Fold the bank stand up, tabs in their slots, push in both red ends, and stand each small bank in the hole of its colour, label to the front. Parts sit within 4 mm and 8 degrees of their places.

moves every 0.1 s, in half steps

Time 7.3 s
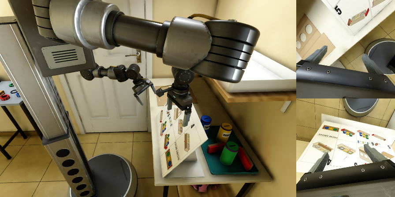C535 R530617381500600501455499589110e535526324 L500647458542591500425534443110e405606483

R439572594512474501500e512560575
R411586615518470503500e505578592
R381592633522468504500e498592607
R352592642526468504500e483606615
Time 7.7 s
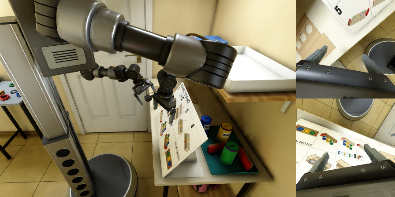C535 R514633402497599511439489579110e537540342 L501647458542591500425534443110e405607483

R329582644527470507500e464616617
R305570640529472507500e446620616
R299552630529478507500e433614607 L498500500
R301534616529482509500e423604598
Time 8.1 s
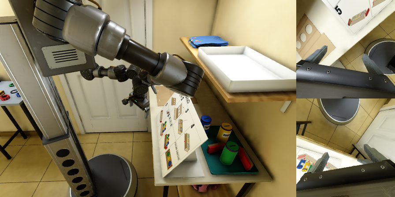C535 R479648429489596527427474563110e528562365 L501647458542591500425534443110e405606483

R319514596527488509500e423586582
R342502577523492508500e427570566
R376494557517494506500e440552551
R418492537511496505500e457534530
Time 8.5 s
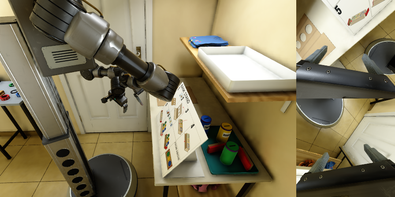C535 R451649443483591539425462554110e514576379 L500647458542591500425534443110e405606483

R458494520e478518515
Re493506502
R498498501
hold
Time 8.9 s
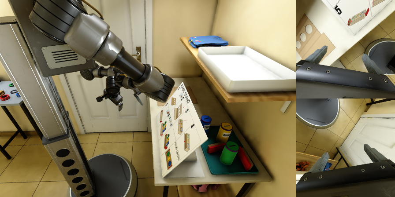C535 R443648447481589542425459552110e511579381 L500647458542591500425534443110e405606483

hold
hold
B501500506
B502500515
B504500527
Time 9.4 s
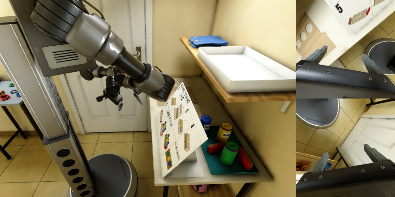C535 R442648447480589542424459551110e512579383 L500647459542591500426534442110e404606483

B505500537
L499500504 B506500547
B508500556
B509501564
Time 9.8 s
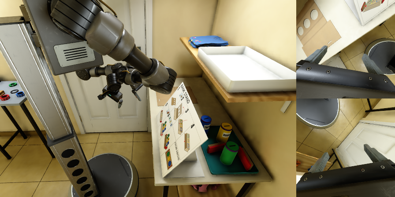C535 R439648454474589538418459540110e516579399 L494647473541591506435534433110e396606484

R499500502 B509501569
B510501575
L499500502 B511501577
B512501581
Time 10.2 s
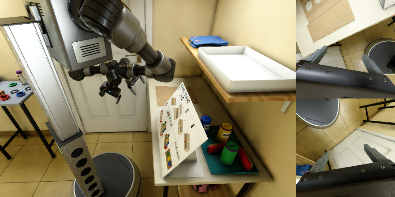C535 R432648463467589532411459521110e519579426 L482647494539591515451534420110e384606482

B511501582
B511501579
R499500499 B511501578
B510501573
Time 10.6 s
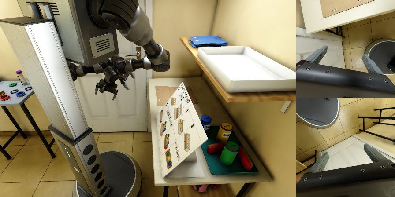C535 R423648470460589523409459499110e516579455 L464647512535591523471534411110e371606478

B509501567
B508501560
B507501552
B506500543
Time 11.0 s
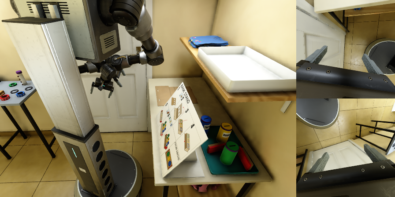C535 R414648474457589515410459483110e509579477 L447647523530591529488534407110e362606472

R502500499 L501498497 B505500533
B503500523
L502500499 B501500512
L504500498 B505500503
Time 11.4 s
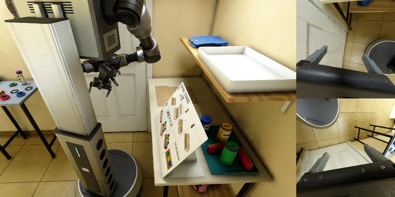C535 R411649476456589512412459476110e505579484 L440647527528591531495534406110e359606469

B518500500
B534500499
B546500498
B553500498
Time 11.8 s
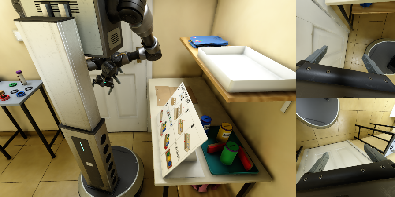C535 R414648487456589513412459476110e508579497 L443646537528591532495535406110e362606482

B552500498
B545500498
L498496492 B531500499
B515500499
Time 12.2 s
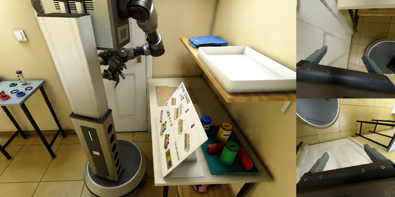C535 R420649505455589512412459476110e514579514 L449647556527591531495534406110e368606500

B503500496
B500500490
B501500481
B502500471
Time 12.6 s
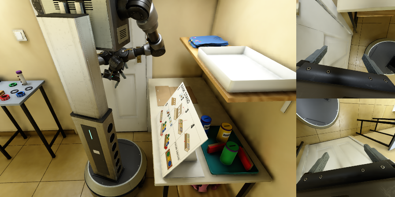C535 R421648506456589514411459479110e516579513 L452647556529591531492534406110e370606503

B503500461
R504500503 B503500453
R502500499501502502500 B504500446
L502498496 B504500439
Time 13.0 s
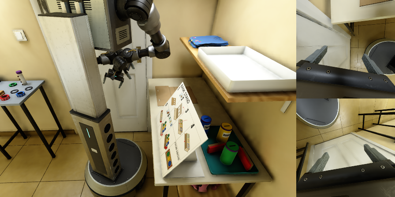C535 R428649508458589518409459489110e524579501 L464647554532591527481534408110e377606511

R500500497 B505500432
B505500427
B506500423
B506500420
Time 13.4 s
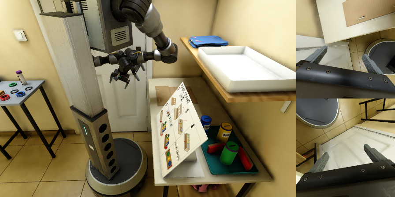C535 R440649508462588527409459508110e533579480 L485647546537591520463534414110e392606522

B506500419
B506499415
B507500416
B507500417
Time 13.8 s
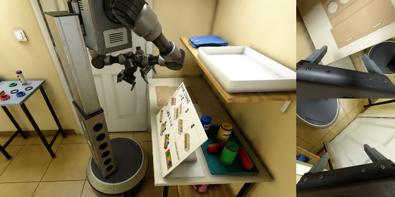C535 R456648504471588537415459532110e538579455 L509647528541591510441534427110e410606530

L500500500 B506500419
B506500421
B506500425
B505500428
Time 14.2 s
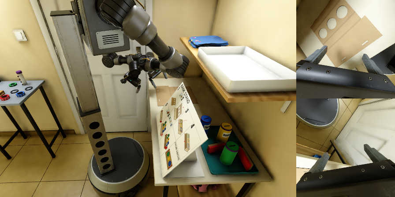C535 R467649498479588542423459549110e537579431 L524647511542591501427534440110e430606533

B505500434
B505500442
B504500448
B503500456
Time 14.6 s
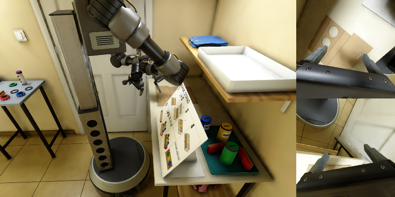C535 R476649491488588545435458564110e532579413 L535647491541591493417534457110e445606533

L498500502 B503500465
B502500473
B502500482
R498500502 L500498502 B501500492
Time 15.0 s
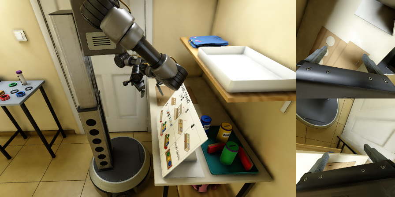C535 R479649487492588546441458569110e528579405 L538647483540591489413534464110e452606531

hold
hold
L498500500
R500498500500498500500
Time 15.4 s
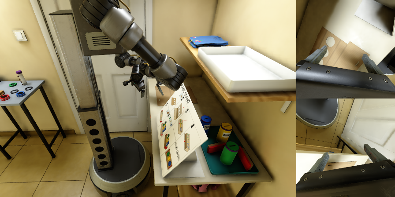C535 R479649487492588546441459569110e528579405 L538647483540591489413534464110e452606531

hold
hold
hold
R500502500 L500502500
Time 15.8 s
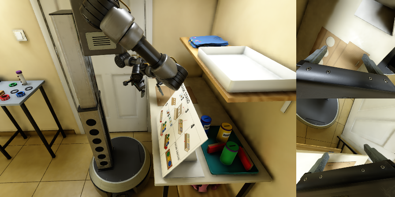C535 R479648487492588546440459569110e528579405 L538647483540591489413534464110e452606531

R500512500e500512500 L500512500e500512500
R500530500e500530500 L500528500e500530500
R500546500e498546498 L500546500e498544500
R500556500e496552496 L500556500e498548498
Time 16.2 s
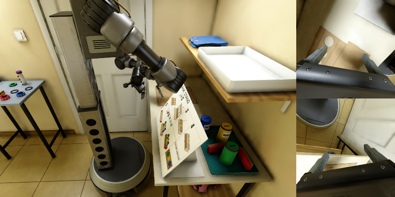C535 R479654487492588546440459569110e528584405 L538652483540591489413534464110e452611531

R500556500e496550496 L500556500e498548498
R498552498e498548498 L498552500e498548500
R500542500e502546500 L500542500e500546502
R500530500e506538504 L500530500e504544502
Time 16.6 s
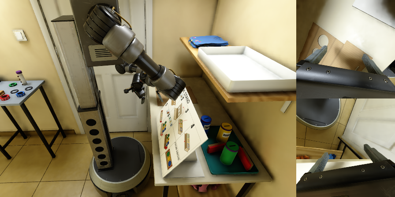C535 R479664487492588546440459569110e527593405 L538662483540591489413534464110e451620531

Le504526502
hold
hold
hold
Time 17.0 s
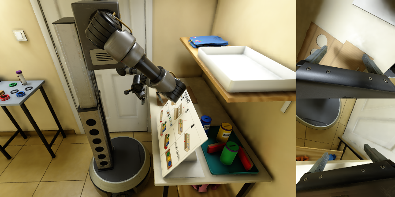C535 R479665487492588546440458569110e528596405 L538664483540591489413534464110e452624532

hold
R540500518502506484494 L524496524510504510495
R582500535502514468489e506492522 L550492548520510520491
R614500547504518454500e510486536 L574492563522514526500
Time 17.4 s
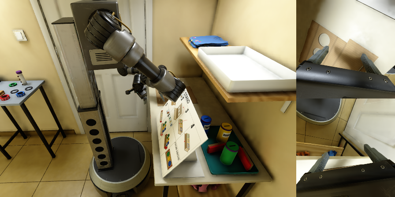C535 R484665489498588547440462570110e529595407 L541663485537593492411533467101e457623529

R624500549502520448485e510480548 L580500565518516528496
R628498551498524448500e504484558 L586506565512520526500
R624494549494528452497 L586508561506520524497
R622494549492530456500 L584510559504520522500
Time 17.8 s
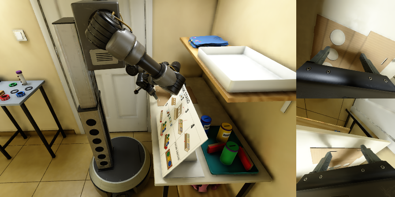C535 R510665500537582543442484580091e529593417 L559664499517598499403517483094e474618520

R616494545490530462500 L588508557504518518495
R594504535492524472500 L592508557504518512500
R564512522494516484500 L590508551504514508500
R532512508498506492500 L570514535502510504500
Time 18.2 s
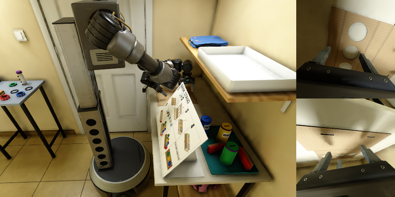C535 R529666507558575531454499589091e526592427 L576666510507600500400507495089e495606521

L550518520
L524516508
L510506504
hold
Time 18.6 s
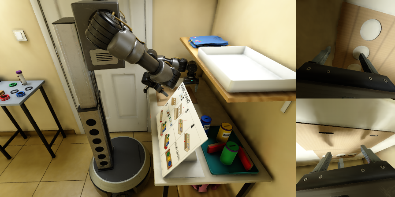C535 R530667507560574530455500589091e526592428 L583669513506600500400506497089e503599522

hold
hold
hold
hold
R500522500 L500518500500500504500
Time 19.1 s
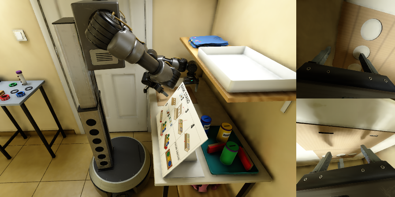C535 R530667507560574530455500589091e526592428 L583669513507600500400507497089e503599522

R502542502e492496524 L500536502500500508500
R502546502 L500538502500500510500
R502534502 L498526500500500508500
R498520500 L494514500500500506500
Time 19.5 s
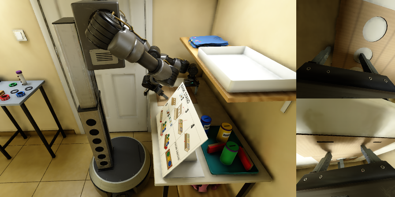C535 R531673508560574531455500589091e525591432 L583675513501600500400501497089e510592521

L488508500
L486508502
L488506502
L492500502
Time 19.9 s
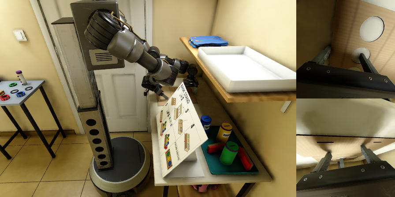C535 R531673508561573531455500589091e525591432 L581675513500600500400500497089e508595521

L494492502
L494476502
L490460502
L484446502
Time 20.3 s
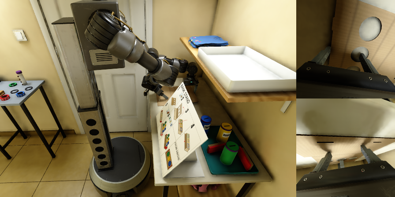C535 R531673508561573531455500589091e525591432 L581672513501600500400501497090e505598521

L478438502500500502497
L468436500
L460438500
L452444500500500504500
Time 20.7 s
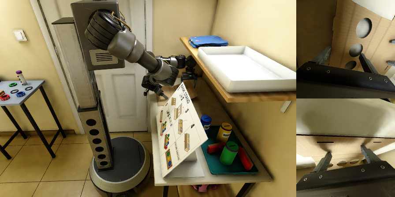C535 R531673508561573531455500589091e525591432 L577658513503600500400503497089e498604521

L448452500500502500500
L444466500500500488500
L440478500500500478500
L434484500500500474500
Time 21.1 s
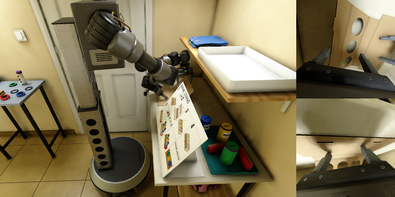C535 R530673508561573531455500589091e525591432 L568648513514599501401514497089e486612522

L432486501500502478494e408544507
L432492501500500490500e426532501
L436496500500500500475e444522494
L450504500
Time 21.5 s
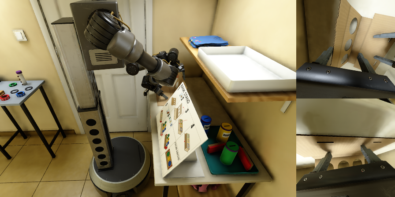C535 R530673508561573531455500589091e525591432 L556643512527596501404527497070e471619524

L464512502500500508471
L478504502
L478506502500500504472
L480510500
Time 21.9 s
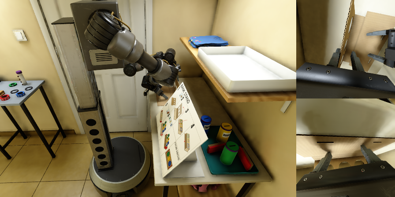C535 R530673508561573531455500589091e525591432 L550645512525597501403525497027e466621523

L482512500
L488510502
hold
hold
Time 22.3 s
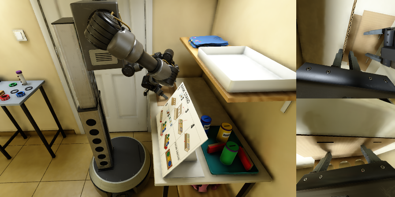C535 R530673508561573531455500589091e525591432 L548646512525597501403525497020e464621523

L502504502500500502480
hold
hold
hold
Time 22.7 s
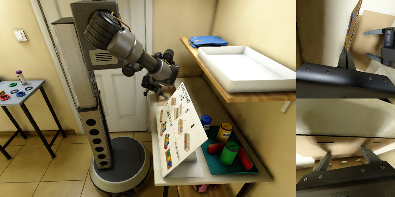C535 R530673508561573531455500589091e525591432 L548646512524597501403524497002e464621523

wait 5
L500500500500500500500
L488482500500500498500
L476460500500500496500
L464452498500500494500
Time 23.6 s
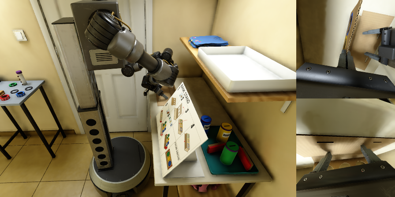C535 R530673508561573531455500589091e525591432 L546643512526596501404526497002e462622524

L456456498500500494500
L452468498500500494500
L462480498500502494500
L506488500500502494500
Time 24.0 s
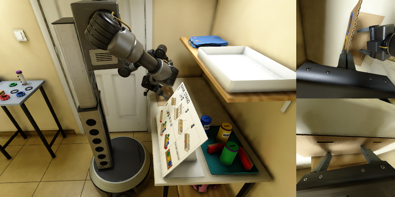C535 R530673508561573531455500589091e525591432 L538637512531595501405531497002e455623525

L556492502500500492500
L596502503498500490500
L610516503500500486500
L610528503500500484500
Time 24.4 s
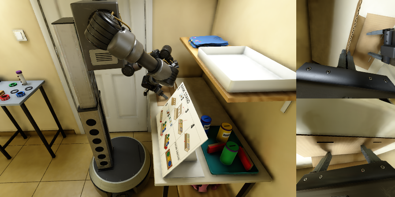C535 R530673508561573531455500589091e525591432 L551638512535594501406535497002e464621526

L604544503500500482500
L598560503500500482500
L588574503500500484500
L572584503500500484500
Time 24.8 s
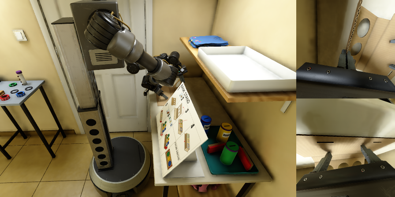C535 R530673508561573531455500589091e525591432 L570649513542591501410542497002e474618530

L556590504500500486500e520488536
L538586502500500488500
L524568502500500492500
L502514502500500500500
